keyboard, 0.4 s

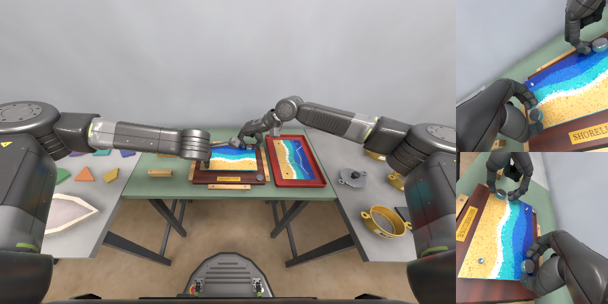R 90 458 442, 0 100 0, -92 0 39, 31, tips 15 24 124, 24 70 125, 7 70 125, -10 40 66, -21 39 60. L -81 457 361, 0 100 0, 17 0 -99, 31, tips 15 -24 125, 24 -70 125, 6 -70 125, -10 -40 66, -22 -39 59. Base. Head 0 46. Camera 526, 0 75 66, 100 0 0

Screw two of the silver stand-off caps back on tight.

R> q41 L> f1 q41
